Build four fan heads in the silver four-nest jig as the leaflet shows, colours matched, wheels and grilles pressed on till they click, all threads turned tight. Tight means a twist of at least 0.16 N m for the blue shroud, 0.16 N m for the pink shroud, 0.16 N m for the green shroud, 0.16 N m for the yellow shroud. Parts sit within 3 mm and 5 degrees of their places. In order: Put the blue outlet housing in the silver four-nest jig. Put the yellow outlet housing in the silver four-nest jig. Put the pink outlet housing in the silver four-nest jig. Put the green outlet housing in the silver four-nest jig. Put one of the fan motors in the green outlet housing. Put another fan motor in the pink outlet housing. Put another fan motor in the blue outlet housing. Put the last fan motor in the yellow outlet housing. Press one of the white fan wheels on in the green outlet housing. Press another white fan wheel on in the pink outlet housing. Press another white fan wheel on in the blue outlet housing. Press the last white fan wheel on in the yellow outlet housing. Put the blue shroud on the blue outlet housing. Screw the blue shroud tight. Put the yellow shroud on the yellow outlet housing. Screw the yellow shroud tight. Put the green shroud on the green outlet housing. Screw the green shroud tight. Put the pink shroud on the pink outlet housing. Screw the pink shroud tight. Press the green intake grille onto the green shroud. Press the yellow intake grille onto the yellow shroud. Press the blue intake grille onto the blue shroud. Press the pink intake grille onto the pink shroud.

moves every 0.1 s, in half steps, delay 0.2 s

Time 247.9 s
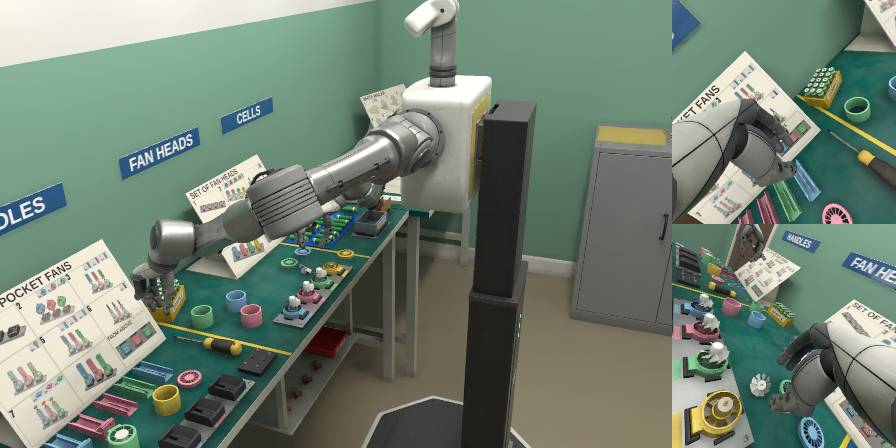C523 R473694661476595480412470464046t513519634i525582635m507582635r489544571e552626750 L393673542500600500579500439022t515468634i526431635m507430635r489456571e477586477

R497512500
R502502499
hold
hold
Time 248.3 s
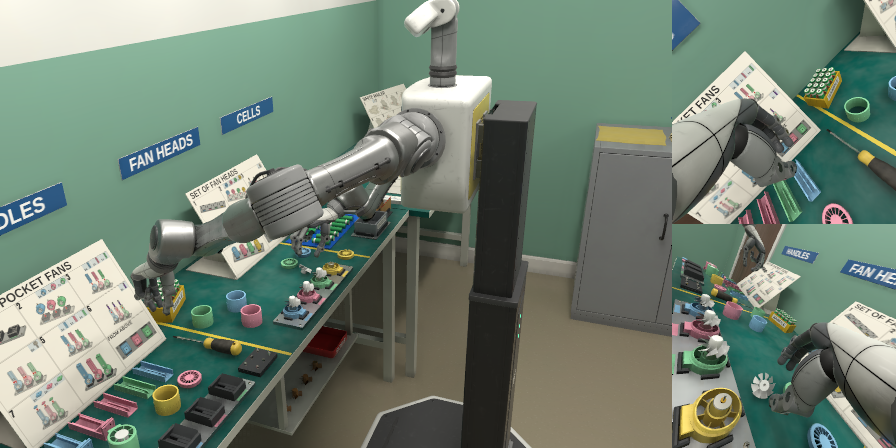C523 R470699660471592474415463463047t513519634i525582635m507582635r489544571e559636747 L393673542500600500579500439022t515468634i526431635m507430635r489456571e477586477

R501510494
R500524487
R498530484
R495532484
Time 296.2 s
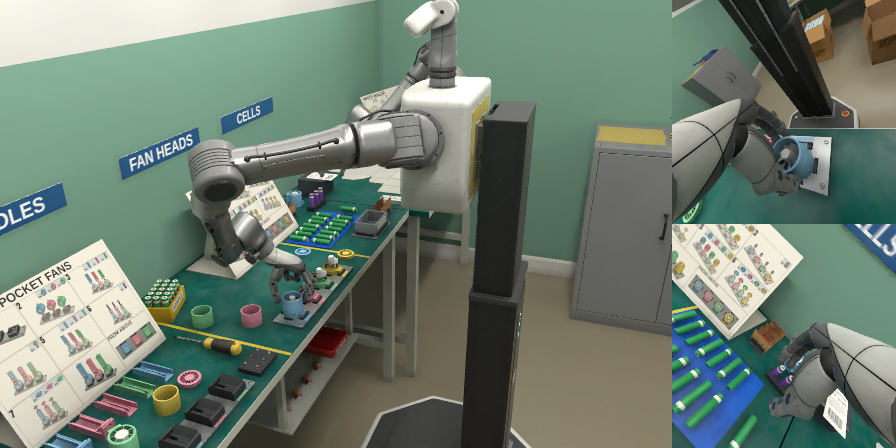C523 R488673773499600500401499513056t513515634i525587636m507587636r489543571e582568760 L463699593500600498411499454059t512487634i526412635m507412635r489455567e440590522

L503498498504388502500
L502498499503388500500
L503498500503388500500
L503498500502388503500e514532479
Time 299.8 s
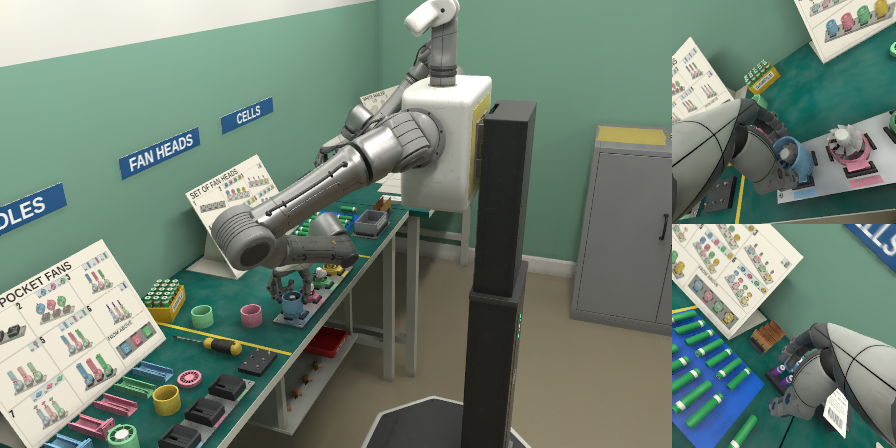C523 R488673773499600500401499513056t513515634i525587636m507587636r489543571e582568760 L463700594500600500597500477047t513481634i526419635m506418635r489456566e450620516

L501504494502614499500t502473494r500499497
L501504494502614499500t502473494e498420481
L501502494500614497500t502473494r500499498
L499504496500614497500t502473494
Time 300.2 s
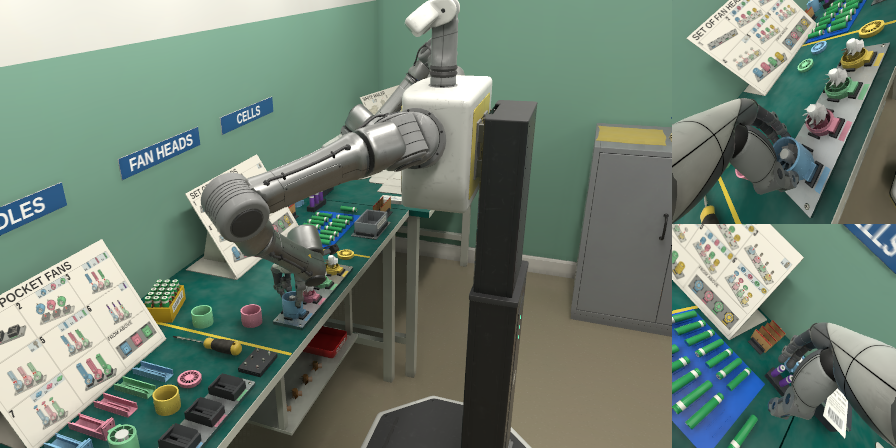C523 R488673773499600500401499513056t513515634i525587636m507587636r489543571e582568760 L463700594499600500549500413047t513481634i526419635m506418635r489455562e450600506

L499504496500614497500t502473494r499499499
L498504494500614497500t502473494
L498504494499614498500t502473494m500513496
L499504496499614498500t502474494i498513498
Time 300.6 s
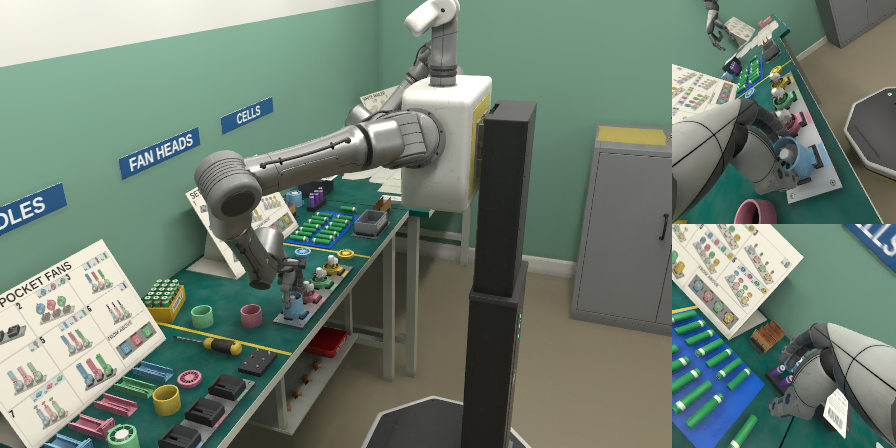C523 R488673773499600500401499513056t513515634i525587636m507587636r489543571e582568761 L463700593500600500466500406047t513481634i526419635m506418635r489454560e447590509

L498504497499614498500t502474494
L498504497497612500500t502474494
L499504498497612500500t501474494
L499504498498614501500t501474494
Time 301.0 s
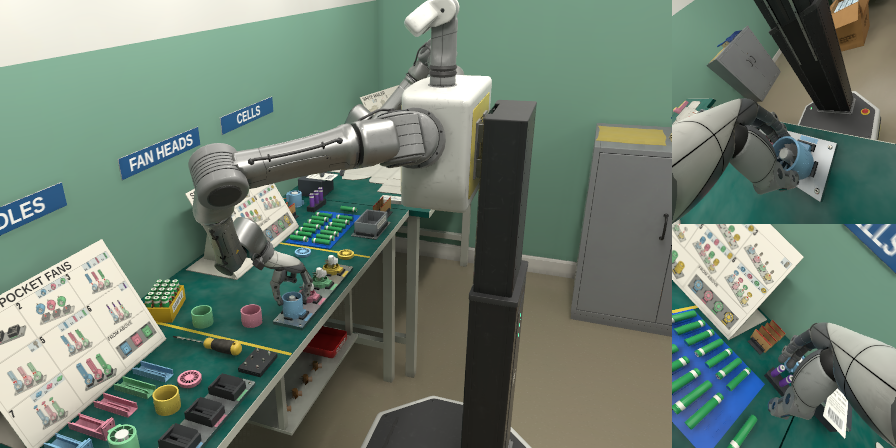C523 R488673773499600500401499513056t513515634i525587636m507587636r489543571e582568761 L462700593500600501406501465047t513481634i525418635m506418635r488454560e440590524

L499504498498614501500t501474494
L499504498497598502500t501474494
L499502498497576502500t501474494
L499502498498562501500t501474494
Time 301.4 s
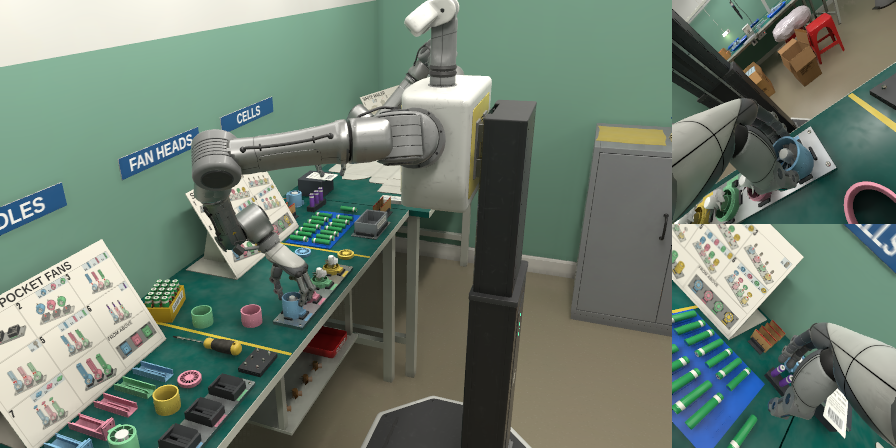C523 R488673773499600500401499513056t513515634i525587636m507587636r489543571e582568760 L462700593500600501411500546047t513481634i525418635m506418635r488454560e434589548

L499504498498554501500t501474494
L499504498498552501500t501474494
L499502498498550501500t501474494
L499502498500534500500t501474494m501513497
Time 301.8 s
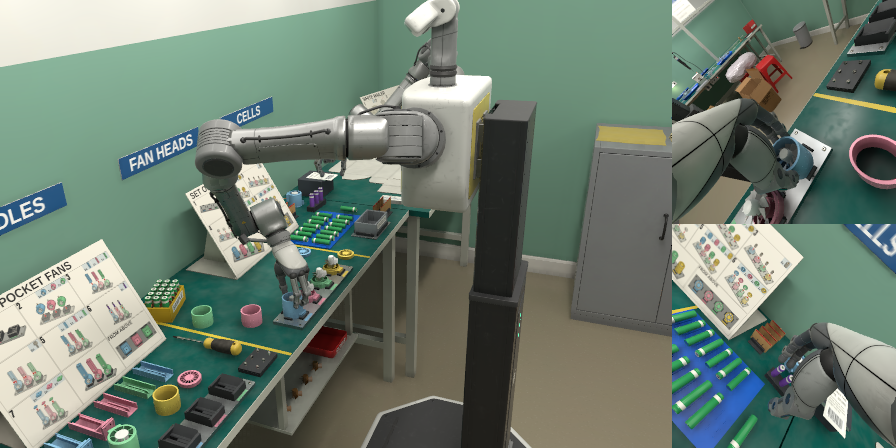C523 R488673773499600500401499513056t513515634i525587636m507587636r489543571e582568760 L462700593500600500444500583047t513481634i525418636m506418635r488454560e434587565

L498502497500516500500t500475494
Lt500475494i500515497
Lt500475494
Lt500478496i500513498m501510498
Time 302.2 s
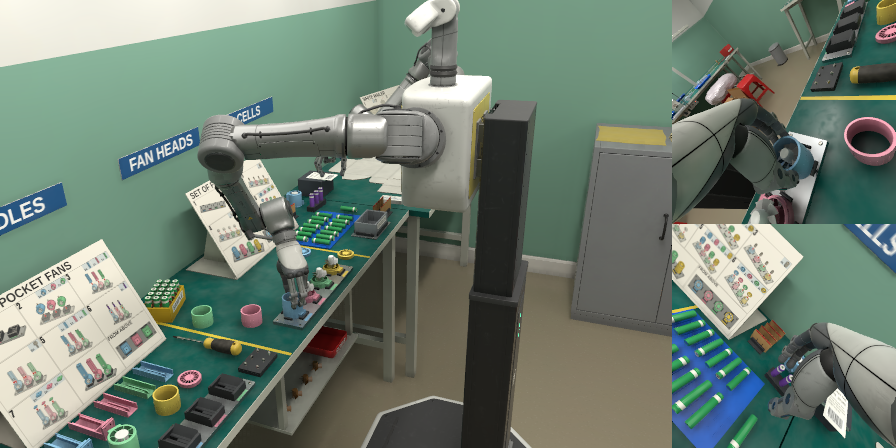C523 R488673773499600500401499513056t513515634i525587636m507587636r489543571e582568760 L462700594501600500456501590046t514480634i524418636m505419635r488454560e434586568

Lt500491499i500505499m501504499
Lt500501500i500499500m500500499
Lm500499500
Li500499500
Lt500501500m500499500
Lt500502500i500498500m500499500
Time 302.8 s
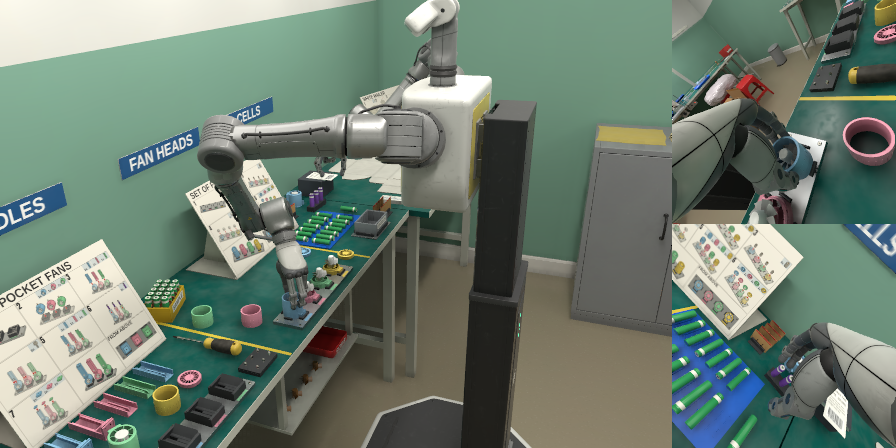C523 R488673773499600500401499513056t513515634i525587636m507587636r489543571e582568760 L462700593500600500457500590050t513482634i524416636m505417635r488454560e434586568

Lt499506500i500495500m500495500r500501502
Li501495500m501493500r500501505
Lm501495500r501503507
Lt500501500m501499500r501502507
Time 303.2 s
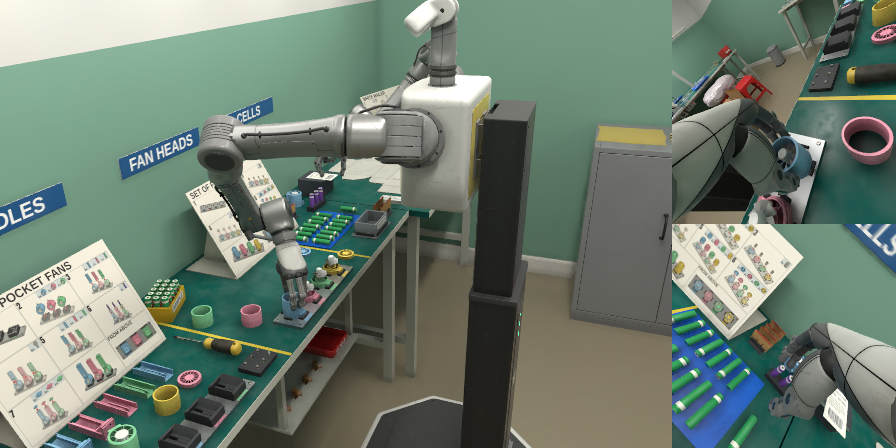C523 R488673773499600500401499513056t513515634i525587636m507587636r489543571e582568760 L462701593500600500457500590058t513486634i524412636m505413635r488455562e434586569

L503498498r500501505
L503494498r500500503
L500478497e500480503
L498460494r500500501
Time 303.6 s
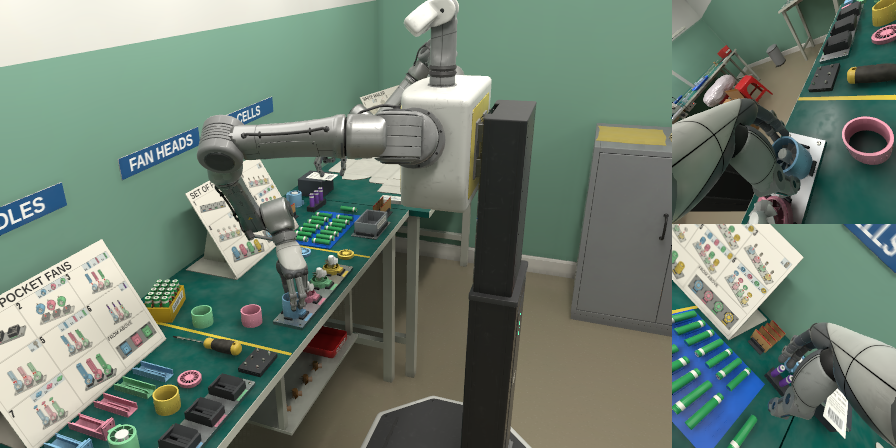C523 R488673773499600500401499513056t513515634i525587636m507587636r489543571e582568760 L462700593500600500457500591062t512488634i525410635m506410635r489457570e434586569

L483454468500510500500
L461456436500522500500e498458441
L446470413500528500500e499472417
L439482401500532500500e504490401
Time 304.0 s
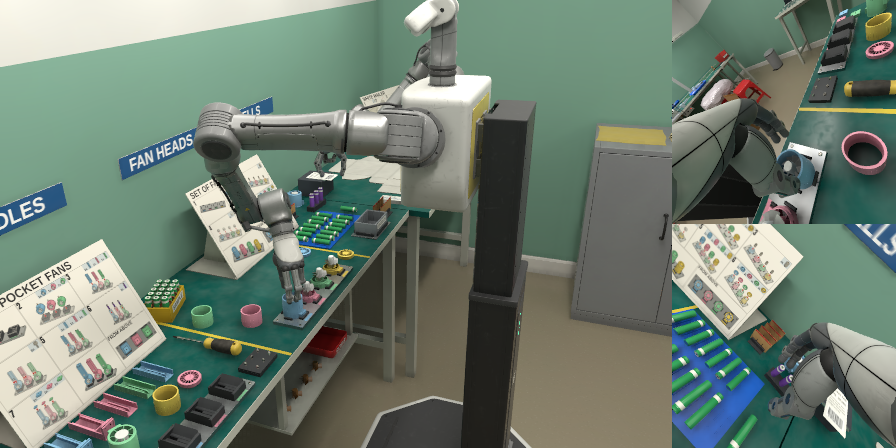C523 R488673773499600500401499513056t513515634i525587636m507587636r489543571e582568760 L459692589500600500462500593062t512488634i525410635m506410635r489457571e434579566

L436490398500532500500e510490404
L435494396498532501500e516494402
L436496398498534501500e521492406
L436498398498534501500e526490406
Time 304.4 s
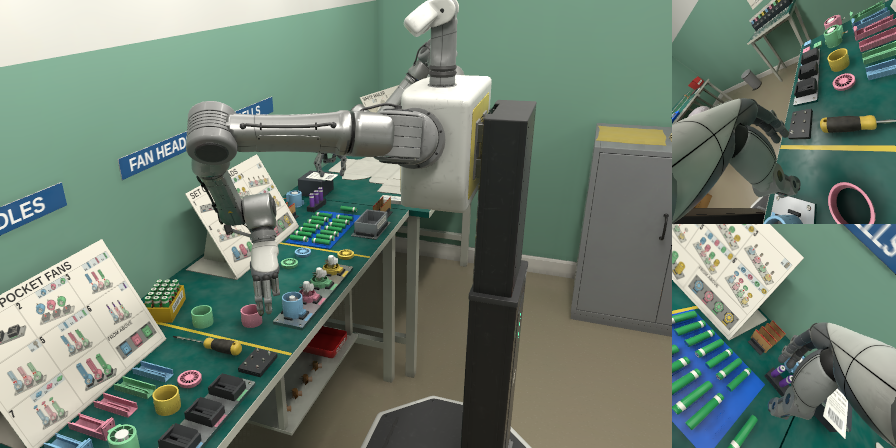C523 R488673773499600500401499513056t513515634i525587636m507587636r489543571e582568760 L445688568500600501485499599062t512488634i525410635m506410635r489457571e435574545

L435500396500534503500e532492407
L434500394500532503500e533488419
L435502396498532501500e539496417
L435502396498534501500e541498423
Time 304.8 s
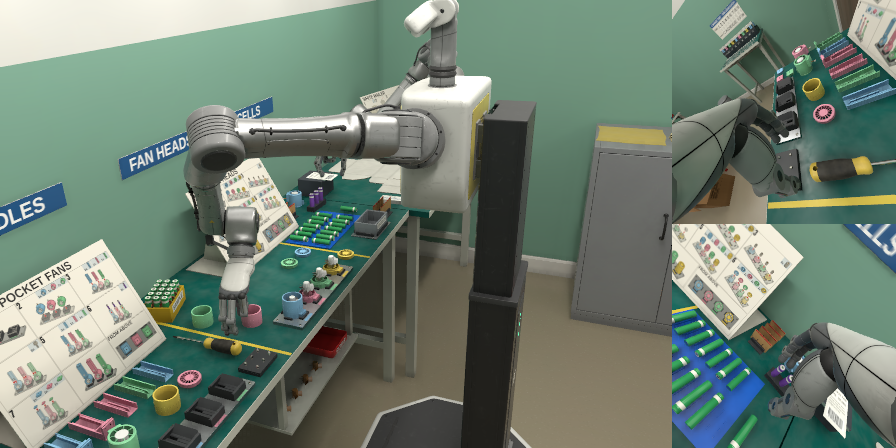C523 R488673773499600500401499513056t513515634i525587636m507587636r489543571e582568760 L429688543501600501513499599062t512488634i525410635m506410635r489457571e443570519

L434504394500534503500
L433504397500532503500e541498438
L439508401500532503500e539508445
L443512403500530503500e531508458
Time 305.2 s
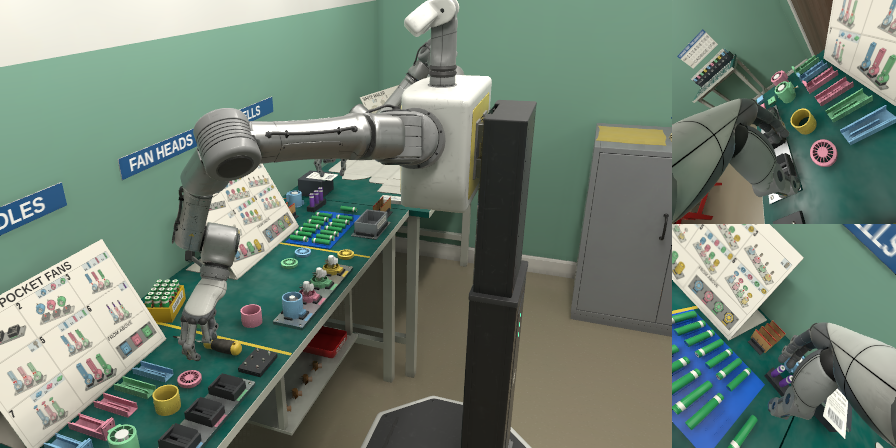C523 R488673773499600500401499513056t513515634i525587636m507587636r489543571e582568760 L414689522501600501538499593062t512488634i525410635m506410635r489457571e452570503

L453520423500522503500e516512478
L468524449500514503500
L485518474
L495506491
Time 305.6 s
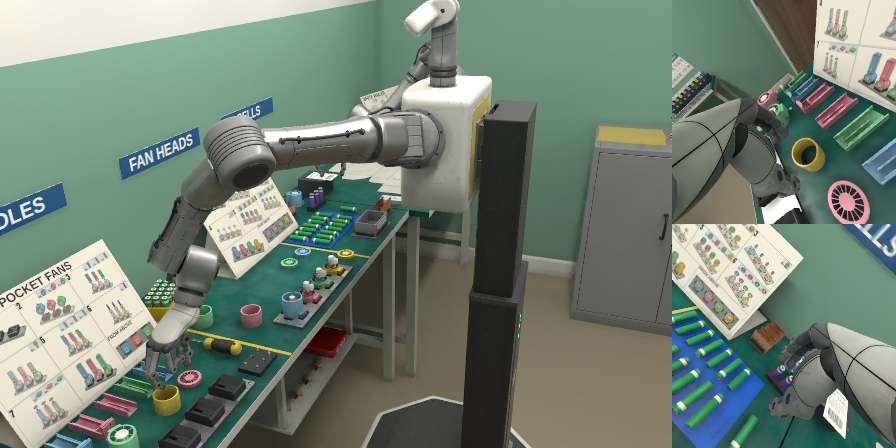C523 R488673773499600500401499513056t513515634i525587636m507587636r489543571e582568760 L405693506501600500552499586062t512488634i525410635m506410635r489457571e456571497

hold
hold
hold
L502500499
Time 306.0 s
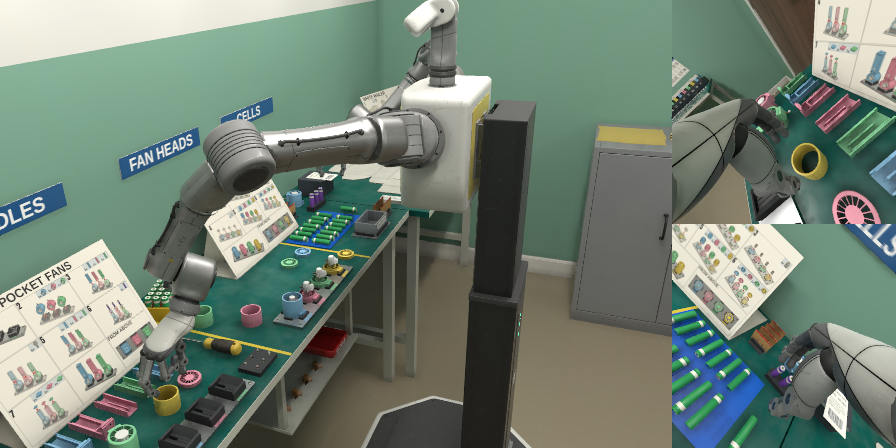C523 R488673773499600500401499513056t513515634i525587636m507587636r489543571e582568760 L403694504500600500553500585062t512488634i525410635m506410635r489457571e456573496

L498506501
L494516505
L489528509
L489538509
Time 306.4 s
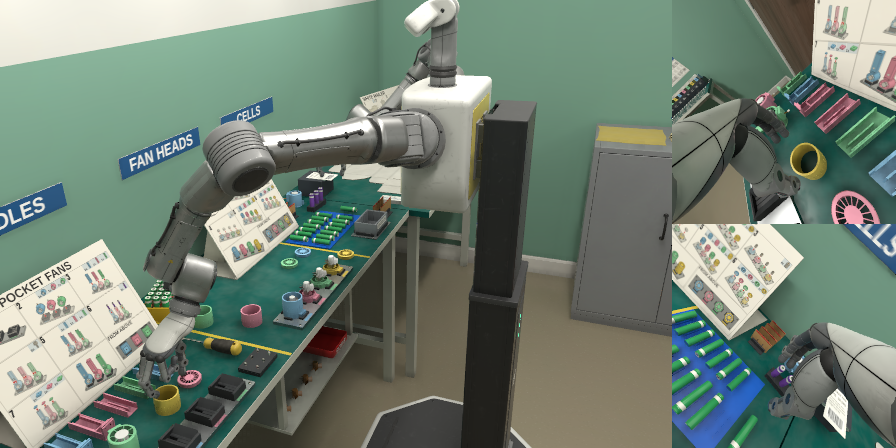C523 R488673773499600500401499513056t513515634i525587636m507587636r489543571e582568760 L403696504500600500553500585062t512488634i525410635m506410635r489457571e456573497

L492540506
L498534504
L503522500
L503508498
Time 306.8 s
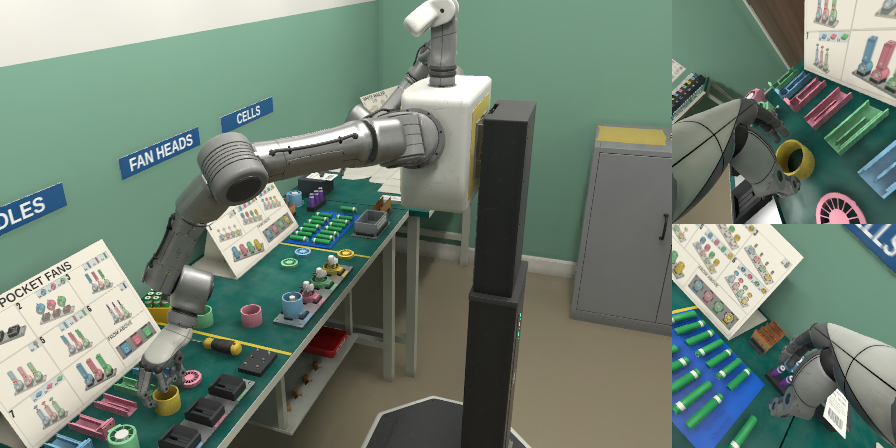C523 R488673773499600500401499513056t513515634i525587636m507587636r489543571e582568760 L400705506501600500553500585062t512488634i525410635m506410635r489457571e451581502

hold
hold
hold
hold
Lt500499500i500501500m501501500
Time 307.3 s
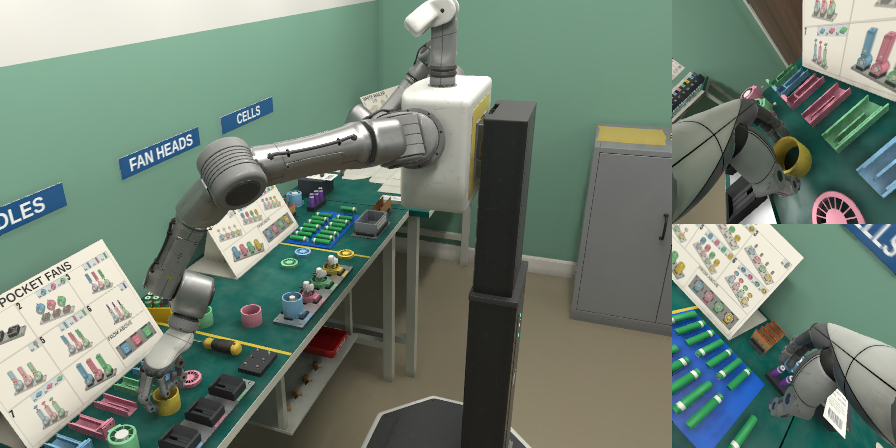C523 R488673773499600500401499513056t513515634i525587636m507587636r489543571e582568760 L400706506500600500553500585062t512488634i525410635m506410635r489457571e451582502

Lt501495500i500504500m501504500
Li500505500m500505500
Lt501495500i500505500m500505500
Lt501496500i500505500m500505500
Lt501496500i500505500m500505500
Lt500501500i500501500m499500500
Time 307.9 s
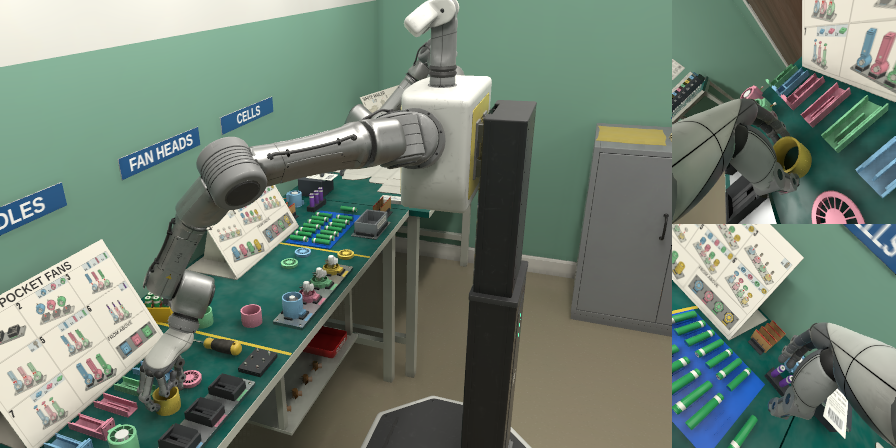C523 R488673773499600500401499513056t513515634i525587636m507587636r489543571e582568760 L400706506500600500553500585052t513484634i525415636m507415635r489457571e451582502

Lt500495500i500501500m500502500
Lt501489499i500504499m500504499r500499497
Lt501484498i499506499m500507498r500500497
Lt501486498i499507499r500500497
L502482499t501485498i499508499m500508498r500500497
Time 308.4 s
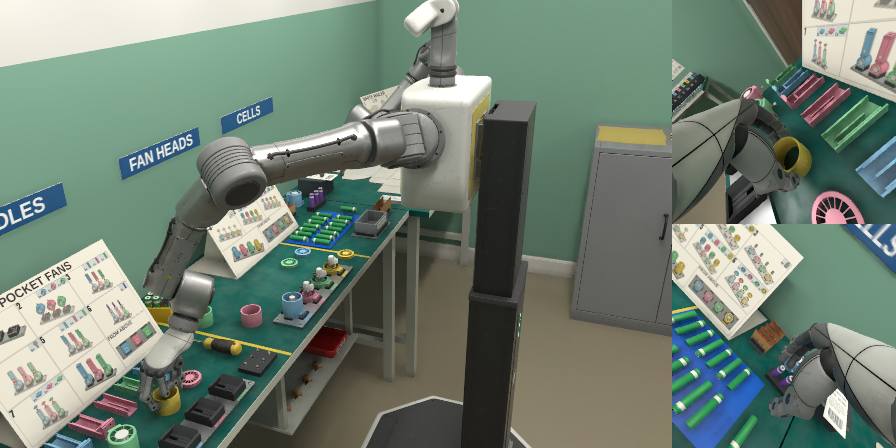C523 R488673773499600500401499513056t513515634i525587636m507587636r489543571e582568760 L400706506500600500553500585048t513482634i526417635m507417636r489456569e451582502

L503458500t501485498r500500497
L505440509500478500500t501485498r500500497
L507432525500452500500t501485498r500499497
L511440544500432500500t501485497r500499497e479486531
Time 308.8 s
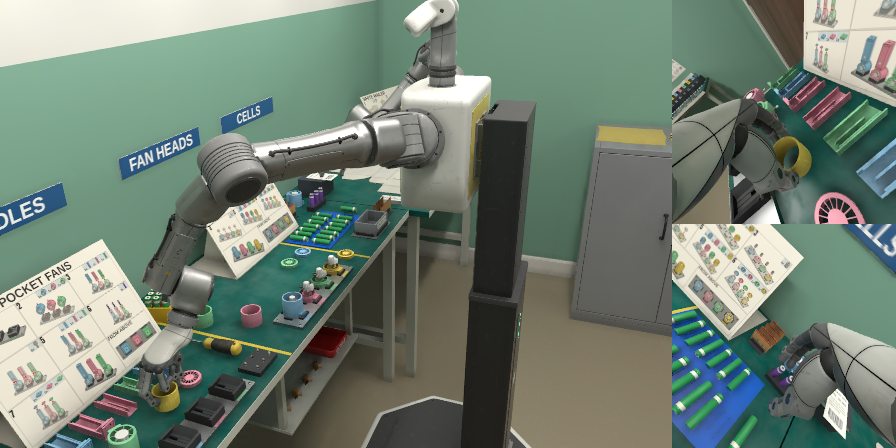C523 R488673773499600500401499513056t513515634i525587636m507587636r489543571e582568760 L401700506500600500551500586047t513482634i526418635m507418635r489456566e453577500

L516454561500418497500t501485497r500499497e468496547
L519466571500412497500t501485498r500499498
L523474576499412498500t501485498r500499498
L529480576499414498500t501485498r500498499
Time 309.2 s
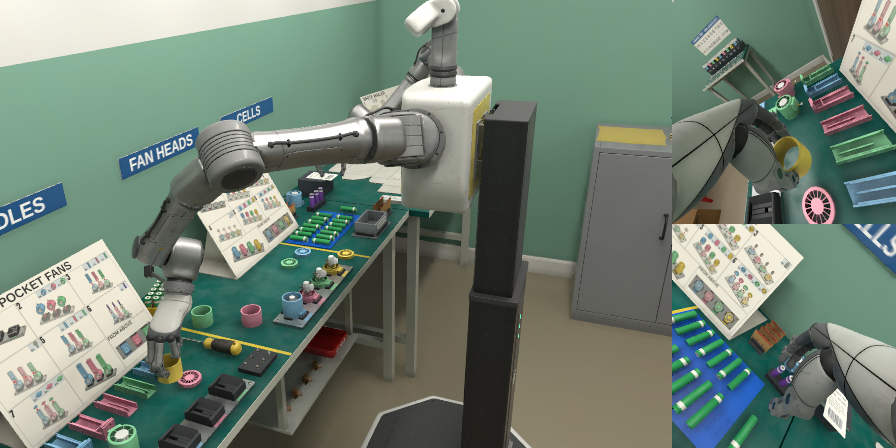C523 R488673773499600500401499513056t513515634i525587636m507587636r489543571e582568760 L403689515499600500509500600047t513481634i526418635m507418635r489455562e450574505

L531484577502412499500t501485498
L532488574502412499500t501485498
L533490576502412499500t501485498
L535492574502412499500t501485498
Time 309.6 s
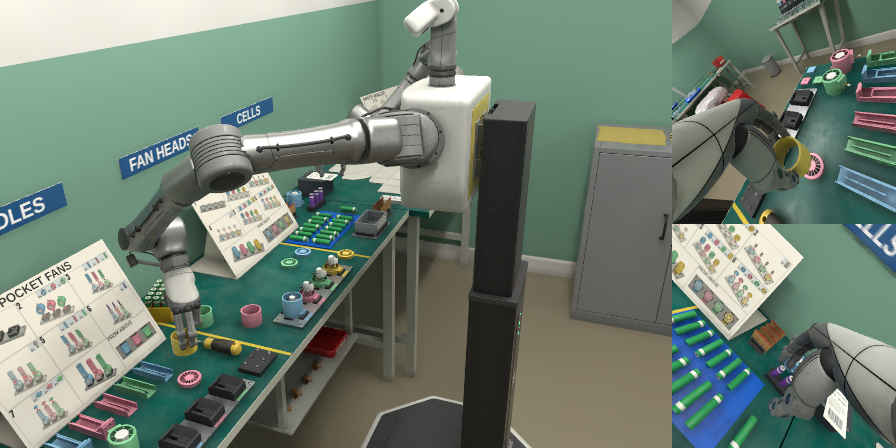C523 R488673773499600500401499513056t513515634i525587636m507587636r489543571e582568760 L408684532499600500445500584047t513482634i526418635m507418635r489453560e444579513

L536494573502412499500t501485498e497520502
L536494573503412498500t501485498
L537494575503412498500t501485498
L539494571503412500500t501485498
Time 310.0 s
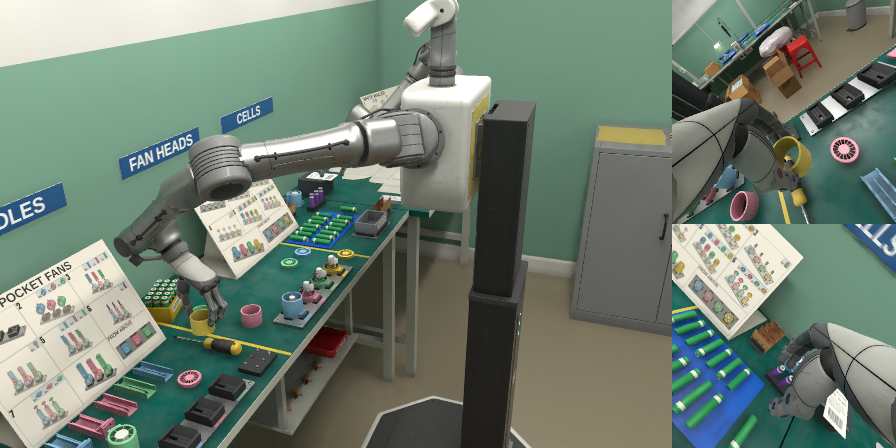C523 R488673773499600500401499513056t513515634i525587636m507587636r489543571e582568760 L416682550499600499403499525047t513482634i526418635m507418635r489453560e444584515

L539496571503412500500t501485498
L541496572503412500500t501485497
L542496571504412499500t501485497e525494460
L542496571504410499500t501485498
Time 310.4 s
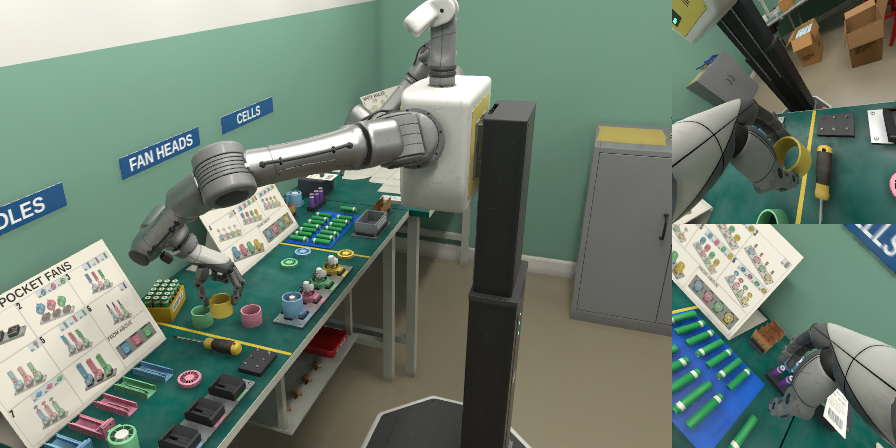C523 R488673773499600500401499513056t513515634i525587636m507587636r489543571e582568760 L424682566500600499408499460047t513482634i526418635m507418635r489453560e448585507

L544498570503410500500t501485498
L544498570503412500500t501485498
L545496569504412502500t501485498
L542498564504420502500t501485498
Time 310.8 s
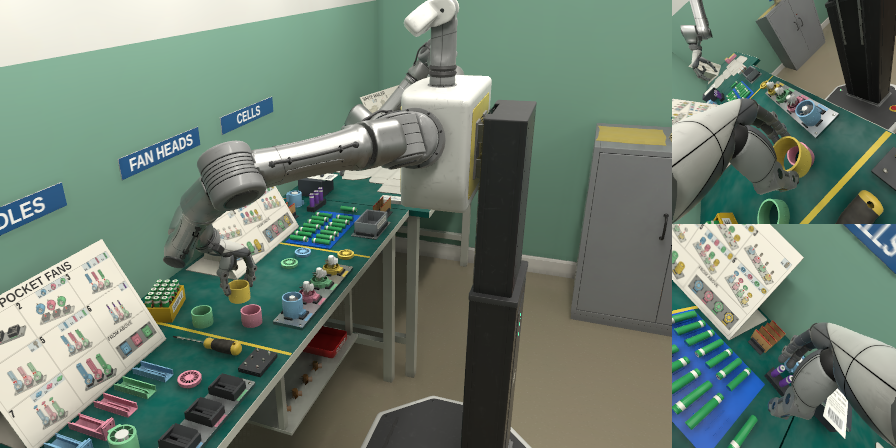C523 R488673773499600500401499513056t513515634i525587636m507587636r489543571e582568761 L433681582500600498452498412047t513482634i526418635m507418635r489453560e452582501

L538498559503432500500t501485498
L541498559504442499500t501485498
L552496574503464500500t501485498
L564496590501486502500t501485498
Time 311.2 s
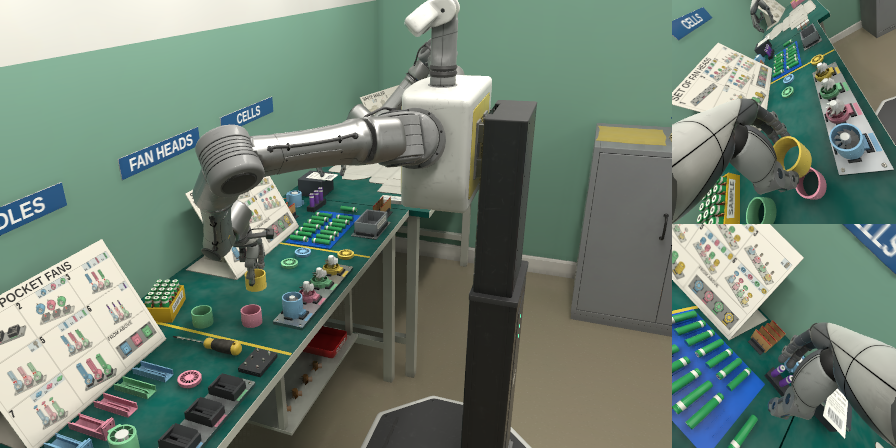C523 R488673773499600500401499513056t513515634i525587636m507587636r489543571e582568761 L441681596500600499507499400047t513482634i526418635m507418635r489453560e446570512

L569498596t501485498e457480647
L573500595t501485498e469510617
L576502593t501485498e477534598
L578504591t501485498e483552589
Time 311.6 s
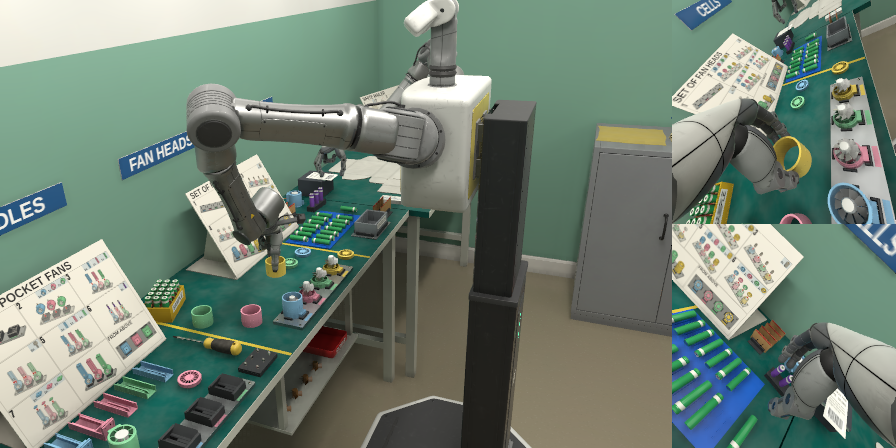C523 R488673773499600500401500513056t513515634i525587636m507587636r489543571e582568760 L453681613500600500518500402047t513482634i526418635m507418635r489453560e438563537

L580506590t501485498e487568578
L581506589t501485498e491568580
L580508585t501485498
L578512579t501485498
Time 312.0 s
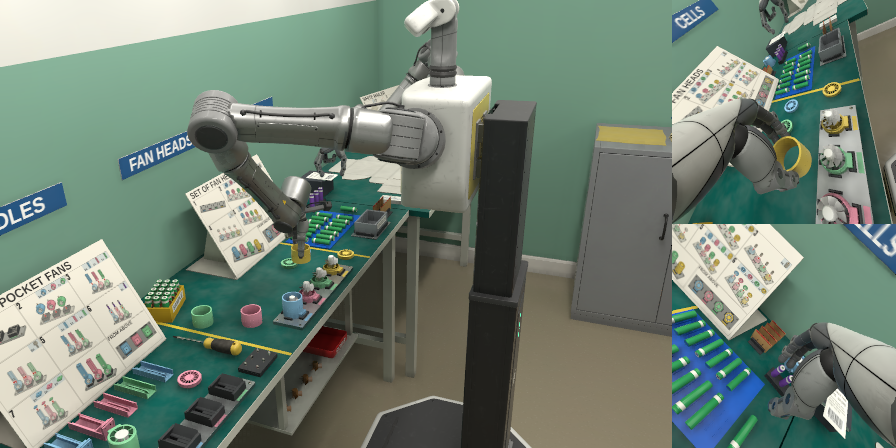C523 R488673773499600500401499513056t513515634i525587636m507587636r489543571e582568760 L469682633500600499518499402047t513482634i526418635m507418635r489453560e434572557

L564518560t501485497
L546520537t501485497e511534557
L523512517t501485498
Lt501485498
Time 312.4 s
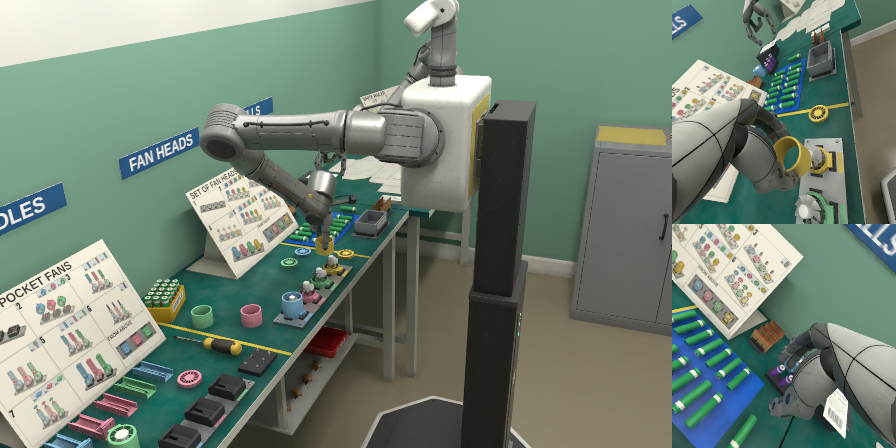C523 R488673774499600500401499513056t513515634i525587636m507587636r489543571e582568760 L485685650500600499518499402047t513482634i526418635m507418635r489453560e435583577

Lt501485498
Lt501485498
Lt501485498
Lt501485498
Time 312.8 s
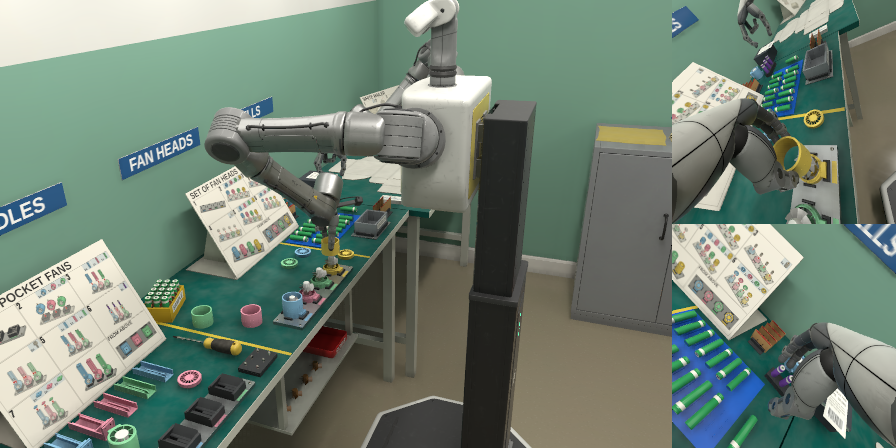C523 R488673773499600500401499513056t513515634i525587636m507587636r489543571e582568760 L488687652500600500518500402047t513482634i526418635m507418635r489453560e436585582

L503504498t501485498
L503514498t501485498
L503520498t501485498
L500522497t501485498
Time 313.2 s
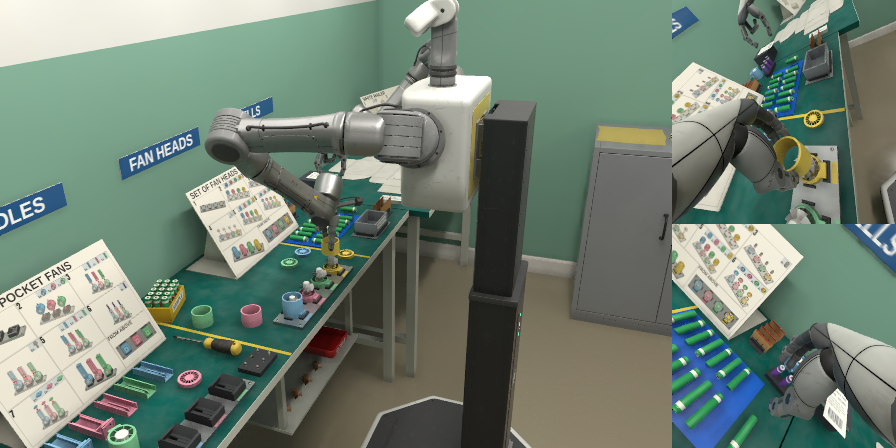C523 R488673773499600500401499513056t513515634i525587636m507587636r489543571e582568760 L488688653500600500518500402047t513482634i526418635m507418635r489453560e436587582

L500524497t501485498
L500526497t501485498
L502526499t501485498e504522505
L503524498t501485497
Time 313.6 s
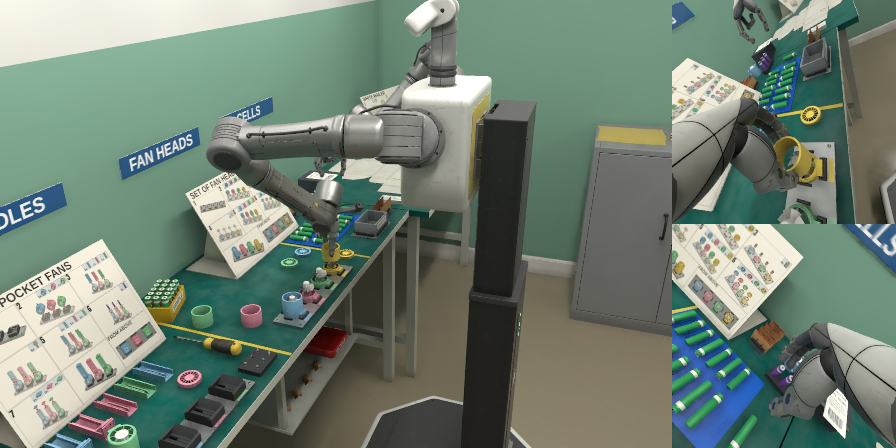C523 R488673773499600500401499513056t513515634i525587636m507587636r489543571e582568760 L488692653500600500518500402047t513482634i526418635m507418635r489453560e437591581

L500520497t501485497
L500518497t501485498
L502512496t501485498
Lt501485498m500507499
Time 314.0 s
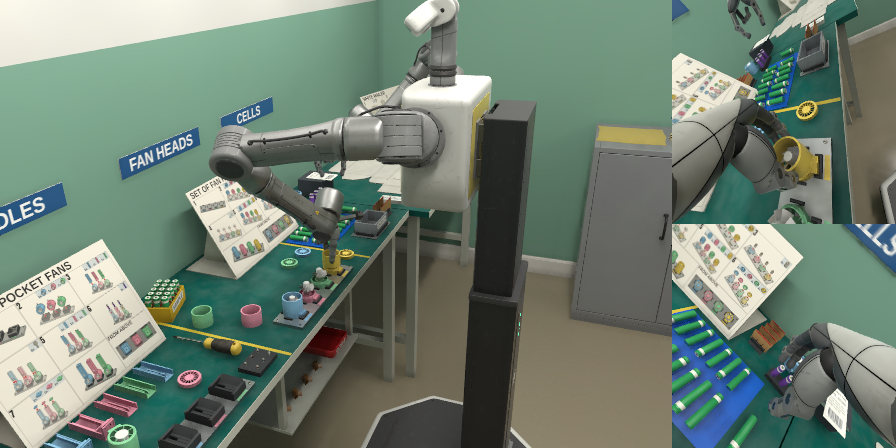C523 R488673773499600500401499513056t513515634i525587636m507587636r489543571e582568760 L488698653500600500518500402047t513481634i526418635m507418635r489453560e437596581

Lt501485498
Lt501485498
Lt501485498
L500502497500514500500t501485498
L500502497500538500500t501485498e496476498
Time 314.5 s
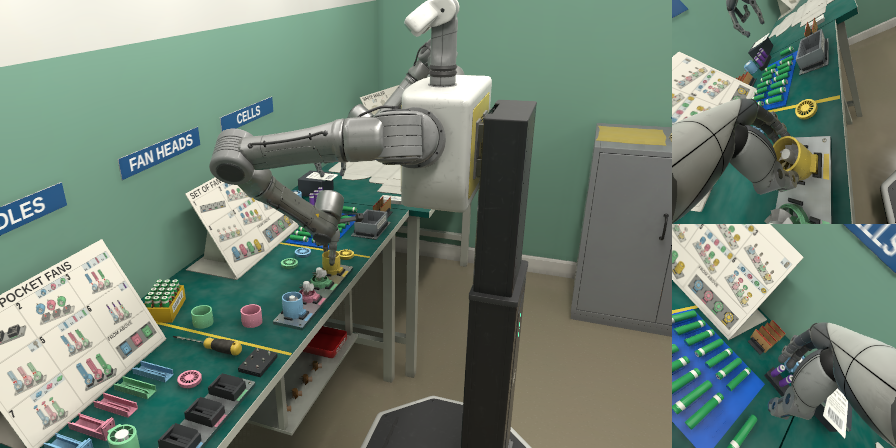C523 R488673773499600500401499513056t513515634i525587636m507587636r489543571e582568760 L488699653500600500518500402047t513481634i526418635m507418635r489453560e437598581

L502502499500568500500t501485498
L502504499500594500500t501485498
L500504497499608498500t501484497
L500502497499612498500t501484497
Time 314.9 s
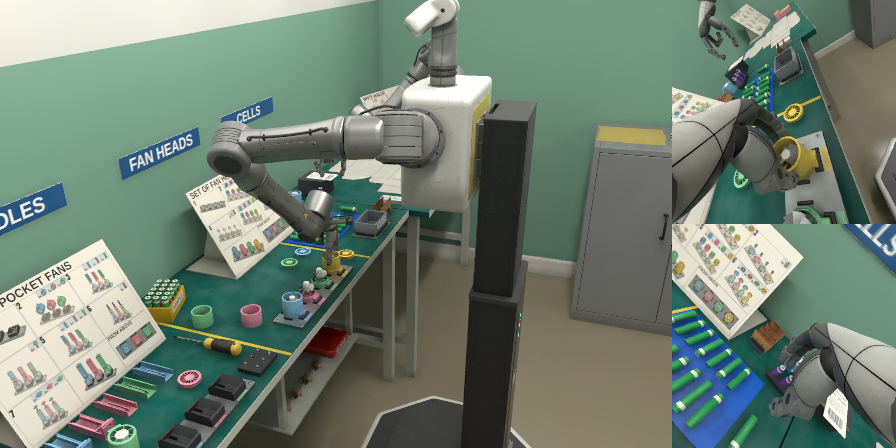C523 R488673773499600500401499513056t513515634i525587636m507587636r489543571e582568760 L488699653499600500481500402047t513482634i525419635m507418635r489453560e437593581

L500504497499612498500t501484497
L500504497499612498500t501484498
L500502497499614498500t501484498e525520569
L500502497500614500500t501484498
